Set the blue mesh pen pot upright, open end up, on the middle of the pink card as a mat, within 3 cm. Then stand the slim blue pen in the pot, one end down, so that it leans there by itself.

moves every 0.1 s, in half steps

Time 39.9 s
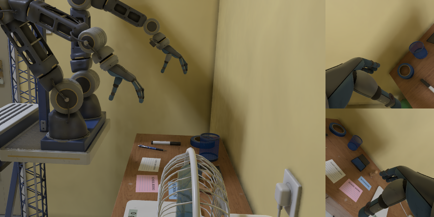C514 R473564519500600500600500497081t513490603i518589604m503590605r489590602e372494535 L517555618500600500400500503081t513510603i518411604m503411605r489410602e414481620

R498498500 L498498500
Lt500501500i500498500
Lt500507497i500492496m500495498r500498499
Lt500513493i500486492m500490494r500492496
Lt499517489i500481487m500483488r500488493
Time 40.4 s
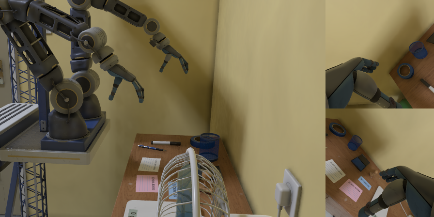C514 R473564519500600500600500497081t513490603i518589604m503590605r489590602e372494535 L517555618500600500400500503081t513519599i518403601m503404601r489405600e414481620

Lt500515488i500485489m500487490r500483488
Lt500508493i500491492m500491493
Lt501504496i500496495m500494495r500492493
Lt500501498m500496497r500496497
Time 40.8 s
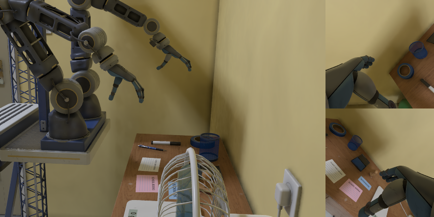C514 R473564519500600500600500497081t513490603i518589604m503590605r489590602e372494535 L517555618500600500400500503081t513531590i518391590m503391592r489390589e414481620

Lt500500499i500501500m500499500r500501500
R498498488500504500500 L505508493500502500500t500494506i500510508m500510508r500505504
R497494467500508500500 L518520479500504500500t500492507i500503503m500502502
R497490445500514500500 L531532462500508500500t500491506i500504502m500502500r500505504
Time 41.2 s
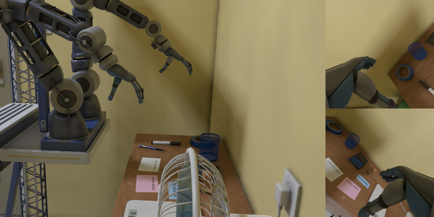C514 R473564514500600500600500493081t513490603i518589604m503590605r489590602e373493535 L520558615500600500400500505081t513525595i518396594m503395595r489394592e417481620

R496488428500518500500 L540542452500510500500t500499500i500505503m500505503r500505504
R495486420500520500500 L546550445500512500500t500501499i500504503m500504504r500505504
R495486422498520500500 L549554439500512498500t500501499m500504503
R495488430498518500500 L551556437498512498500t500499501i500502502m500502502
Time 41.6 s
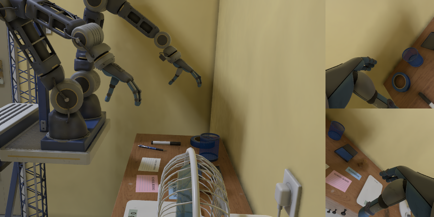C514 R473561498500600500598500478081t513490603i518589604m503590605r489590602e376491535 L530569603500600500401500514081t513524595i518400597m503399598r489399596e432482618

R496490440500516500500 L551556437498514500500
R498490451500512500500 L551556439500514500500t500498502i500501501
R497492459500510500500 L551556439500514498500t500498501
R496494475 L551558439500514498500t500490504i500507503m500505501
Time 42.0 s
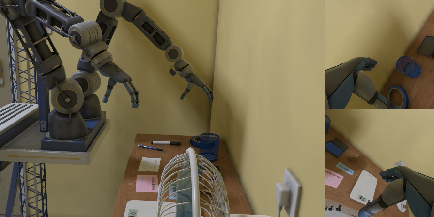C514 R472560487500600500595500469081t513490603i518589604m503590605r489590602e381490534 L542582589500600500403500524081t513521597i518401598m503400599r489400596e451487614

R497496491 L548558441500514500500t500499501i501500500m500501500
R498498500498502500500 L543558448500512500500i500499499
L538556454498510500500
R498500502500500500500 L531552461498510500500m500499500
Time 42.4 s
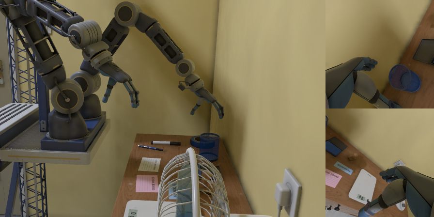C514 R472559487500600500595500469081t513490603i518589604m503590605r489590602e381489534 L552595578499600500406499533081t513520598i518401598m503401599r489400596e467496609

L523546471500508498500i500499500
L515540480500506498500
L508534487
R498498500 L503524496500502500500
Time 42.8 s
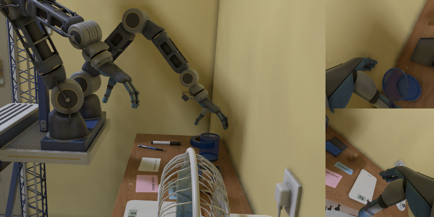C514 R472560487500600500595500469081t513490603i518589604m503590605r489590602e381489534 L555604574500600500407500537081t513520598i518401598m503400599r489400596e475502607

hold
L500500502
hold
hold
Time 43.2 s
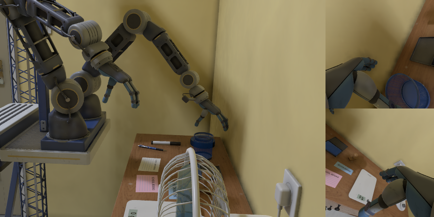C514 R472560487500600500595500469081t513490603i518589604m503590605r489590602e381489534 L555605574500600500407500537081t513520598i518401598m503400599r489400596e476503607

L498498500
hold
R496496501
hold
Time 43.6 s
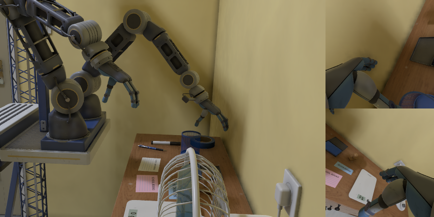C514 R472559487500600500595500469081t513490603i518589604m503590605r489590602e381489534 L555605574500600500407500537081t513520598i518401598m503400599r489400596e476503607

hold
L494498501
L477498506
L455498513
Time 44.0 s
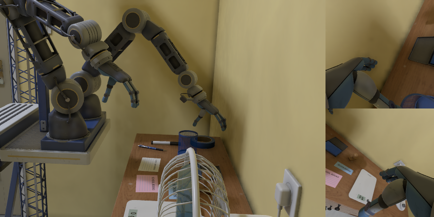C514 R472559487500600500595500469081t513490603i518589604m503590605r489590602e381490534 L552605575500600500407500537081t513520598i518401598m503400599r489400596e475502607

L436496518
L426498520
L426506520
L434518518
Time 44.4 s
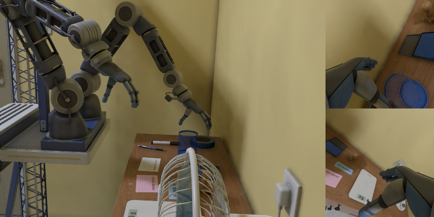C514 R472559487500600500595500469081t513490603i518589604m503590605r489590602e381490534 L537606579500600500407500537081t513520598i518401598m503400599r489400596e467496610

L458530511
L481540505
L493540503
L498530502
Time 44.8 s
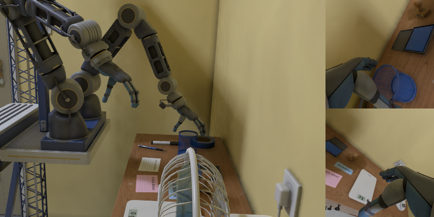C514 R472559487500600500595500469081t513490603i518589604m503590605r489590602e381490534 L533614580500600500407500537081t513520598i518401598m503400599r489400596e470498609

L498516500
L498504500
hold
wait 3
L498496500
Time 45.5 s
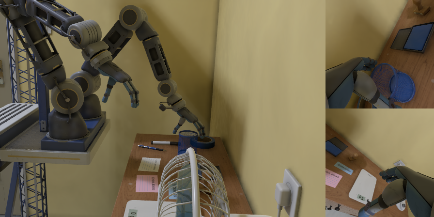C514 R472559487500600500595500469081t513490603i518589604m503590605r489590602e381490534 L533616580500600500407500537081t513520598i518401598m503400599r489400596e472499609

L496496499
L496496501
hold
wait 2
Lt500495503i500506504m500505503r500506503
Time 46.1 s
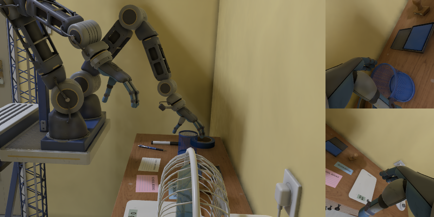C514 R472559487500600500595500469081t513490603i518589604m503590605r489590602e381490534 L533615580500600500407500537081t513520598i518401598m503400599r489400596e471499609

hold
Li500507504m500505503r500505503
Li500509504m500505503r500504503
Lt500492503m500505503r500504502
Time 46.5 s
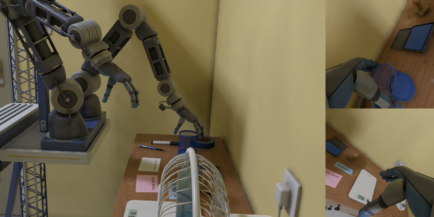C514 R472559487500600500595500469081t513490603i518589604m503590605r489590602e381490534 L533615580500600500407500537081t513516601i518409603m503406603r490406600e471499609

Li500506502m500505502r500505502
Li500499500m500505501r500505501
Li500498499m500505500r500504501
Lm500505500r500506500
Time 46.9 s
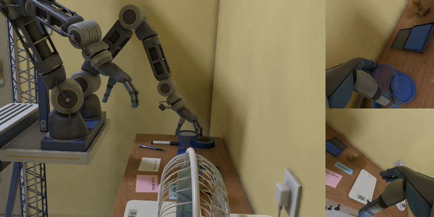C514 R472559487500600500595500469081t513490603i518589604m503590605r489590602e381490534 L533615580500600500407500537081t513508604i518412604m503413605r490412602e471499609

Li500498499m500505500r500505500
Lt500504499m500505500r500505500
Li500498499m500505500r500505500
Lm500505500r500505500
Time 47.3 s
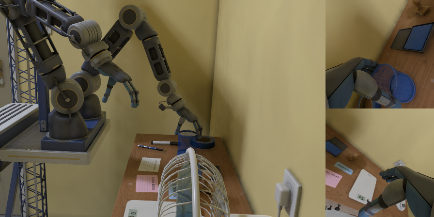C514 R472559487500600500595500469081t513490603i518589604m503590605r489590602e381490534 L533615580500600500407500537081t513511603i518410603m503419605r490419602e471499609

Lm500505500r500505500
Li500499500m500505500r500505500
Lt500493502i500502501m500501500r500498500
Lt500487503i500505501m500501500
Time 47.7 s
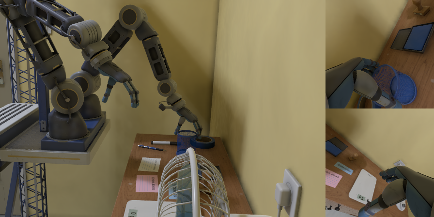C514 R472559487500600500595500469081t513490603i518589604m503590605r489590602e381490534 L533615580500600500407500537081t513512603i518409603m503422605r490423602e471499609

Lt500483504i500508502m500503500
Lt500487503m500506500
Lt499487502i500508503m500514499r500504500
Lt499487502m500516499
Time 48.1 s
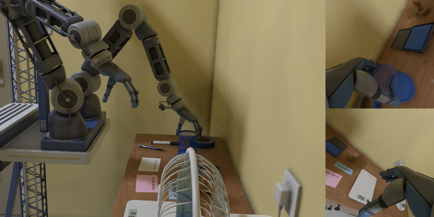C514 R472559487500600500595500469081t513490603i518589604m503590605r489590602e381489534 L533615580500600500407500537075t513505605i518416605m503419605r490421602e471499609

Li499507502r500504500
Lm501514499r500502500
hold
L498496500
L496478497500502500500
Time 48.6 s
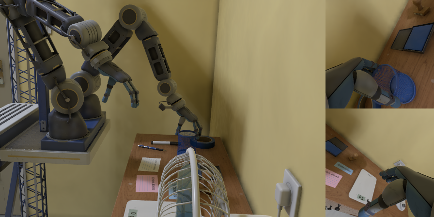C514 R472559487500600500595500469081t513490603i518589604m503590605r489590602e381490534 L533615580500600500407500537075t513507604i517417606m503421605r489423602e471499609

L493460493500506500500
L481448470498514500500t498485502i500504501m501512499
L464450445500520500500
L452466423500524500500
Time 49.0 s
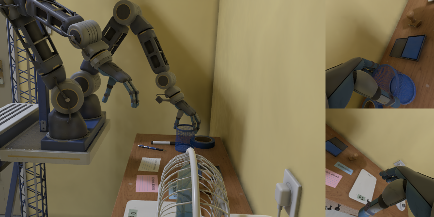C514 R472559487500600500595500469081t513490603i518589604m503590605r489590602e381490534 L529606573500600500411500546075t513507604i518417606m503421605r489423602e464494610

L444484410500524500500
L442494407500524500500
L441496405500526500500
L440496407498526500500
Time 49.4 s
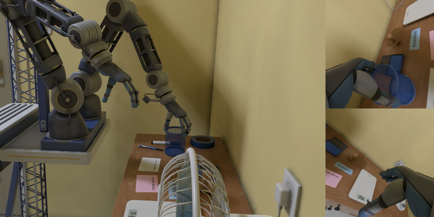C514 R472559487500600500595500469081t513490603i518589604m503590605r489590602e381489534 L517604553500600500421500562075t512506604i518417606m503421605r489423602e459493602

L440498407498526500500
L443498405500526500500
L443498405500526500500
L442500409500526500500
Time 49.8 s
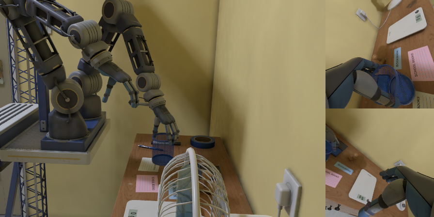C514 R472559487500600500595500469081t513490603i518589604m503590605r489590602e381489534 L504604532500600500435500576075t512506604i518417606m503421605r489423602e457494593

L445504416500524500500
L453512427498520500500
L461522441498518500500
L474534459500514500500
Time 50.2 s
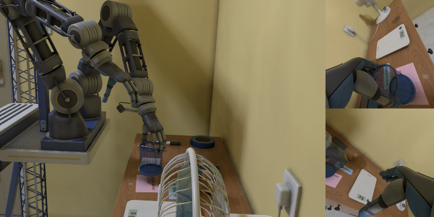C514 R472559487500600500595500469081t513490603i518589604m503590605r489590602e381490534 L494607516500600499448500585075t512506604i518417606m503421605r489423602e457498584

L484538477500510500500
L493532493498506500500
L496522499498504500500
L498512502
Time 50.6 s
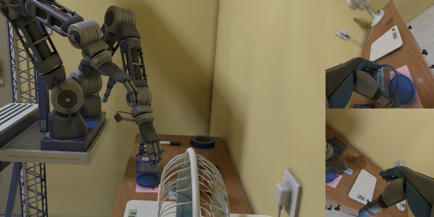C514 R472559487500600500595500469081t513490603i518589604m503590605r489590602e381490534 L492615513500600499453501588075t512506604i518417606m503421605r489423602e461502580

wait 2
Lt499490502i499503501m501509500
L498498502t500497501i500501500m500503500
L498496502t500501500i500499500m500499500r500499500
Lt500502500i500497499m500497500r500496500
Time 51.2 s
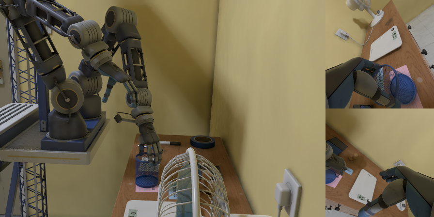C514 R472559487500600500595500469081t513490603i518589604m503590605r489590602e381490534 L492615513500600499453501588079t512510603i518416606m503420606r489423602e462503580

L498494500t500502499i500494497m500494500r500494500
L498492500t500511494i500482490m500480494r500480495
L500480500t500512493i500481489m500483494r500483496
L500464502t500508495i500491494r500486496
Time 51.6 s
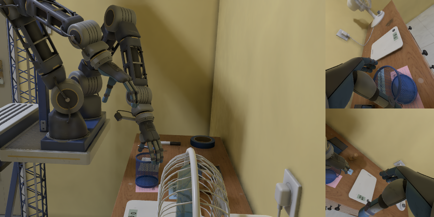C514 R472559487500600500595500469081t513490603i518589604m503590605r489590602e381490534 L493612513500600499453501588081t512520598i518400598m503403601r489404599e461502581

L498452502t500502499i500500499
L498450502i500503502r500498499
L498466502
Lt500499500
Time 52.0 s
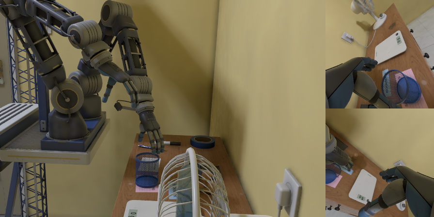C514 R472559487500600500595500469081t513490603i518589604m503590605r489590602e381489534 L492604513500600499453501588081t512520598i518402599m503401600r489401597e457497585

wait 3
L498498500
Lt500499501i499501501m500506501r500501500
Lt500497502i497504503m500529500r500519503
Lt501494504i496507504m501550486r501551493
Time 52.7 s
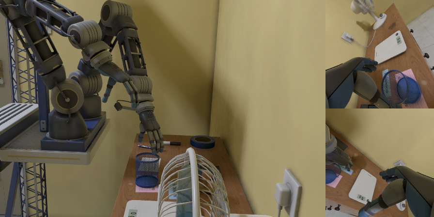C514 R472559487500600500595500469081t513490603i518589604m503590605r489590602e381490534 L492604513500600499453501588081t512518600i516404601m503420601r489413600e457497585

Lt500492504i496508504m502551469r502560468
Lt500494503m502533464r502541459
Lm501513476r502515467
hold
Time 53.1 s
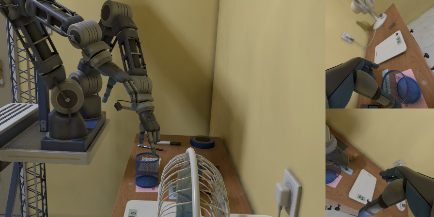C514 R472559487500600500595500469081t513490603i518589604m503590605r489590602e381490534 L492604513500600499453501588062t512511603i513411604m505463564r492466559e457497585

Lr500501495
L499498506t500494502i499505502m500500499r500500498
L502498525502506500500t501490499i500511497
L507498546502512500500t500488496i500511496r500500499
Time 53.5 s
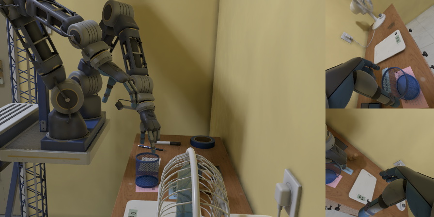C514 R472559487500600500595500469081t513490603i518589604m503590605r489590602e381490534 L493604516499600500456500590049t513503604i513420604m505463563r492466556e458497587

L510500564500516500500t500488489i500513487
L512498575498522500500t500489488i500511489
L513498581500524500500t501489490i501510492
L514498585500524500500t501489495i501510497
